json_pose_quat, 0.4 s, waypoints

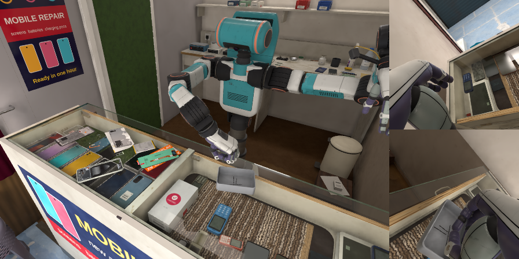R 564 157 1033, 1 0 -100, -36 93 0, 0, tips 17 41 104, 20 54 103, 7 36 87, -9 32 78, -18 32 70. L 420 521 1241, 0 0 -100, -94 -34 0, 93, tips 15 10 122, 21 -103 119, 4 -105 123, -13 -106 119, -28 -102 98. Camera 1127 380 1550, -72 -44 -54, -52 85 0
{"right": {"position": [0.564, 0.157, 1.033], "rotation": [0.003, -0.181, 0.983, -0.002], "gripper": 0.000, "thumb": [0.017, 0.041, 0.104], "index": [0.020, 0.054, 0.103], "middle": [0.007, 0.036, 0.087], "ring": [-0.009, 0.032, 0.078], "little": [-0.018, 0.032, 0.070]}, "left": {"position": [0.420, 0.521, 1.241], "rotation": [0.000, -0.818, 0.575, -0.001], "gripper": 0.093, "thumb": [0.015, 0.010, 0.122], "index": [0.021, -0.103, 0.119], "middle": [0.004, -0.105, 0.123], "ring": [-0.013, -0.106, 0.119], "little": [-0.028, -0.102, 0.098]}}

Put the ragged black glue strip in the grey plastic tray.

{"right": {"position": [0.558, 0.057, 1.031], "rotation": [-0.001, -0.181, 0.983, -0.003], "thumb": [0.018, 0.042, 0.102], "index": [0.020, 0.051, 0.101], "middle": [0.006, 0.036, 0.086], "ring": [-0.009, 0.031, 0.077], "little": [-0.018, 0.032, 0.071]}, "left": {"position": [0.420, 0.520, 1.241], "rotation": [0.001, -0.818, 0.575, 0.000]}}
